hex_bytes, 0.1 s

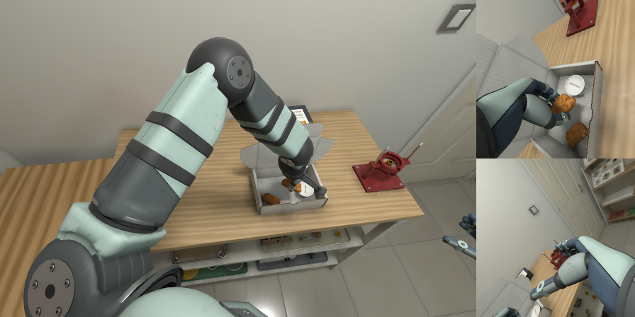R 421 417 158, -50 9 86, 86 16 48, 81, tips 13 -10 103, 18 89 104, 3 90 105, -11 90 102. L 172 601 372, -8 99 -13, -49 -15 -86, 26, tips 12 -20 104, 17 -59 105, 3 -58 105, -11 -55 102. Base. Head 32 52. Camera 702, 0 78 62, 100 0 0

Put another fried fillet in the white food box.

8008008008008008000008008008008008008008008008008008008008027E28BE800800800DAC800800800800800800800800800800800800800800800800800
